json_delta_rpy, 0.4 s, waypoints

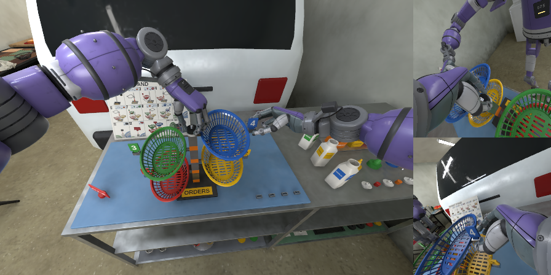R 498 -201 1067, 1 86 -50, 100 0 1, 24, tips 15 27 124, 24 66 125, 6 66 125, -10 40 66. L 490 -3 1090, 0 0 -100, 50 87 0, 19, tips 24 -29 124, 23 -63 125, 5 -65 125, -10 -41 56. Base. Head -6 44. Camera 135 -9 1387, 72 -8 -69, -11 -99 0

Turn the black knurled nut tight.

{"right": {"position": {"x": 0.5, "y": -0.4, "z": -0.2}, "rotation": {"roll": -0.4, "pitch": 0.6, "yaw": 0.1}, "thumb": {"thumb_x": 0.0, "thumb_y": 0.0, "thumb_z": -0.1}, "middle": {"middle_x": 0.0, "middle_y": -0.7, "middle_z": 0.0}, "ring": {"ring_x": 0.0, "ring_y": 0.0, "ring_z": 0.1}}, "left": {"position": {"x": 0.1, "y": 0.2, "z": -0.2}, "rotation": {"roll": -0.1, "pitch": 0.1, "yaw": -20.0}, "grip": 0.00, "thumb": {"thumb_x": -13.9, "thumb_y": -27.1, "thumb_z": -11.1}, "index": {"index_x": -1.7, "index_y": 14.2, "index_z": -4.9}, "middle": {"middle_x": 0.4, "middle_y": 14.2, "middle_z": -6.4}, "ring": {"ring_x": 0.0, "ring_y": -1.5, "ring_z": -0.9}}, "base": {"forward": 0.3, "left": -0.2, "turn_left": 0.0}, "head": {"pan": -0.2, "tilt": 0.0}}
